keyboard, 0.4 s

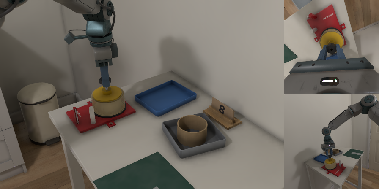R -135 483 873, 0 100 0, -18 0 98, 30. Base. Camera 1457, -2 53 85, 100 4 0

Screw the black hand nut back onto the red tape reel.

> d1 f8 x10
